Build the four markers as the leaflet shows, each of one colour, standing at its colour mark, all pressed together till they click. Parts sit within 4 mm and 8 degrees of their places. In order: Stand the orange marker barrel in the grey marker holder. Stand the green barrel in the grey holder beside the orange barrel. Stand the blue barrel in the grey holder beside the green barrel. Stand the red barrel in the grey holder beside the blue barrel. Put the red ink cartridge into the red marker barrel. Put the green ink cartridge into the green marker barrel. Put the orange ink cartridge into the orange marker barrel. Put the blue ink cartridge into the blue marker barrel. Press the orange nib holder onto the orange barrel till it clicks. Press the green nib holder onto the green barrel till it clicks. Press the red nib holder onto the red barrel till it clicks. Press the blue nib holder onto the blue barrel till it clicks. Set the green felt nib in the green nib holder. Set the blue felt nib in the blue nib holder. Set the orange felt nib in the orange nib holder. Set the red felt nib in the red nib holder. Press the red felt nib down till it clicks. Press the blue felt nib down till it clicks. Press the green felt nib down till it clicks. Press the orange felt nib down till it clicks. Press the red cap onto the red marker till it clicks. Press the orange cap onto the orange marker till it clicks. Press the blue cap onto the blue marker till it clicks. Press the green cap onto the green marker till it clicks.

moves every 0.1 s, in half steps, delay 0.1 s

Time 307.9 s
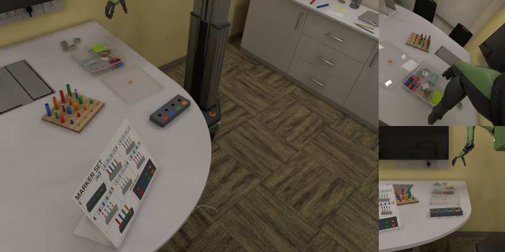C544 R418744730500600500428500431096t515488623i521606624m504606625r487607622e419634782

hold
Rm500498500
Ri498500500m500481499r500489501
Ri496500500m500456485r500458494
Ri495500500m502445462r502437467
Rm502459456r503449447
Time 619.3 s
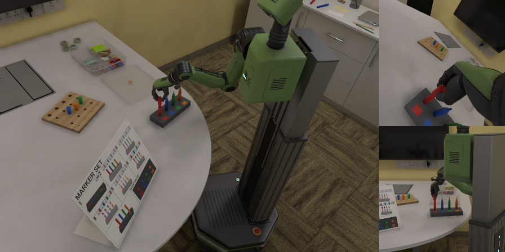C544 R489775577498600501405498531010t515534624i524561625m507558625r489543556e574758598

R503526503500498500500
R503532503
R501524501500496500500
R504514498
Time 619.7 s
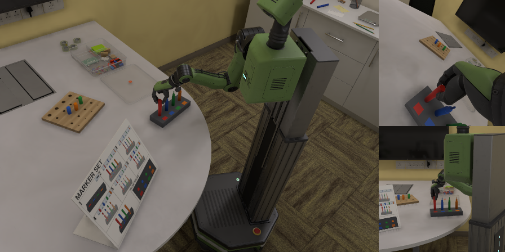C544 R489780577498600501404498529010t515535624i524561625m507557625r489543556e577758598

R504514498
R499506501
R497500503500502497500
R497498500500502497500
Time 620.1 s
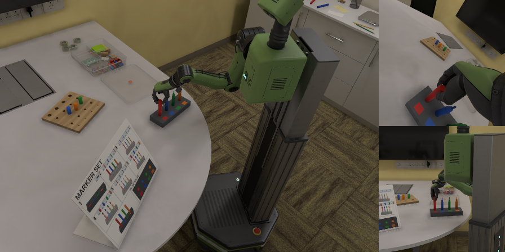C544 R489780577497600501404497529010t516534624i524561625m507557625r489543556e578758598

hold
hold
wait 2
Ri497485494
R500498500t502515495i498491497m499493497
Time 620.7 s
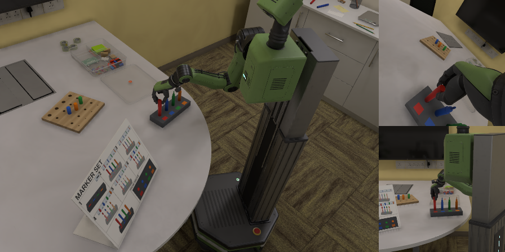C544 R489780577498600501404498529010t516534624i524561625m507557625r489543556e577758598

Rt500503500i500498500m500499500
R500498500t500499500i500501500m500501500
R500496500t500498500i500503500m500503500
R500490500500502500500t500497499i500504499m500504499
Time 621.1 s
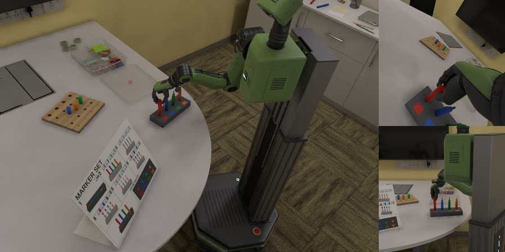C544 R489779577498600501404498529013t515533625i525562626m506558626r489543556e577758598

R500474500500504500500t500494500i499506500m500509500r500499502
R496458499500508500500t500490500i499510500m500513500r500499505
R487444499500510500500i499507500
R465448504500510500500t500494500r501499505
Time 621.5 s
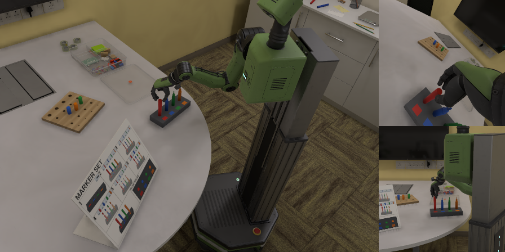C544 R489774577498600501405498532027t515527624i524569625m506567625r489543558e574758598

R425482509r501499505
R397518513500504497500r500499504
R389536514499500499500r500499503
R389542514
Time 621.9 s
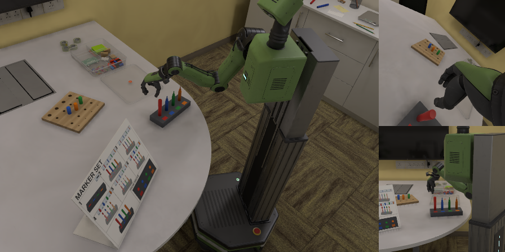C544 R475770579499600501407499538037t515521624i524573625m506573625r490541564e559756594

R392544514500496500500
R392544514500496500500
R393546512499494501500
R399546512500494503500
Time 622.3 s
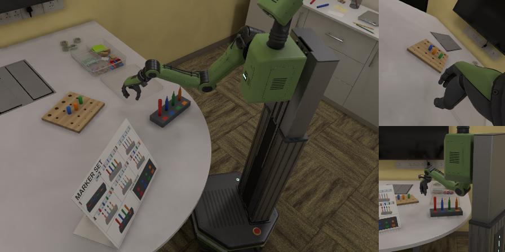C544 R451779581501600500407501535037t515521624i524573625m506573625r490541566e543751587

R411542512500494503500
R426536512500494503500
R441530509500494503500
R459520507
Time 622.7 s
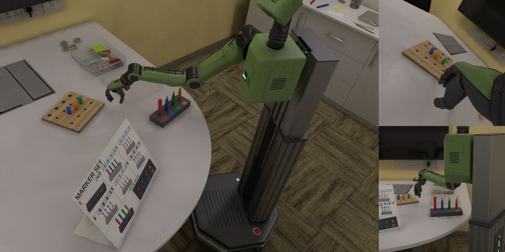C544 R431788583501600500405501531037t515521624i524573625m506573625r490541566e527742581

R482510503
hold
hold
R501500501
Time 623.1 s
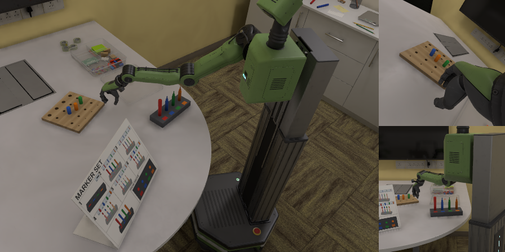C544 R425791584500600500405500530037t515521624i524573625m506573625r490541566e522738580

hold
hold
R501500501
hold
hold
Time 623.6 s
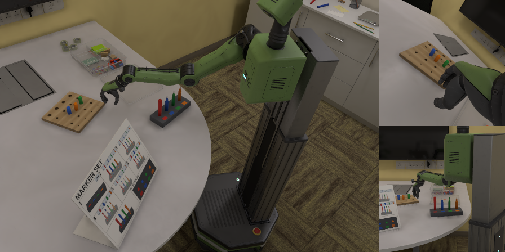C544 R425791584500600500405500530037t515521624i524573625m506573625r490541566e523738580

hold
B502500500
R500500500 B511500498
B524500496
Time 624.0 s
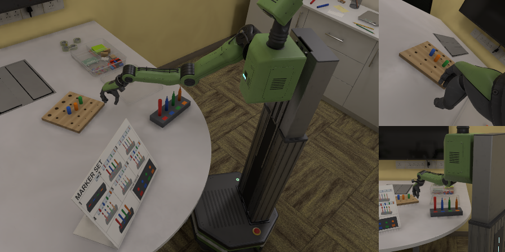C544 R425790584499600500405499530037t515521624i524573625m506573625r490541566e523738580

B538500495
B549500494
B556500492
R497502500 B559499491
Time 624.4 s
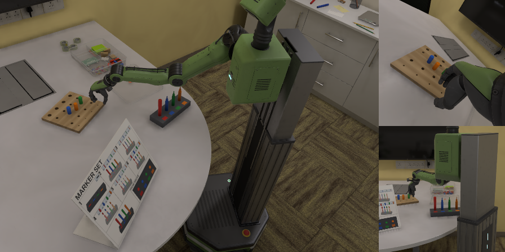C544 R408791584499600500405499531037t515521624i524573625m506573625r490541566e508738578

B558499491
B553500494
B544500496
B532500495
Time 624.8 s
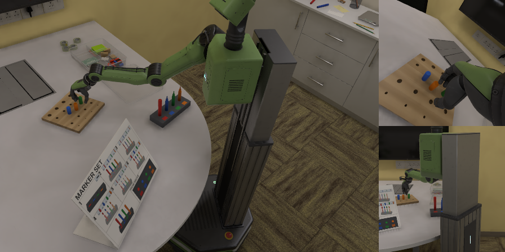C544 R385791584500600500406500533037t515521624i524573625m506573625r490541566e485738576

B518500496
R507494501500500500500
hold
hold
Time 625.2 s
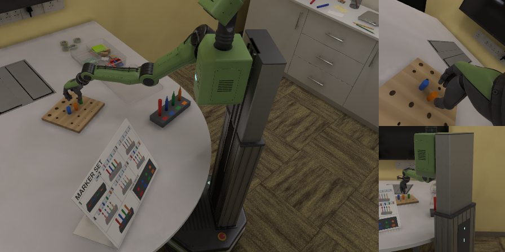C544 R379791585500600500406500534037t515521624i524573625m506573625r490541566e476738576

hold
hold
hold
hold
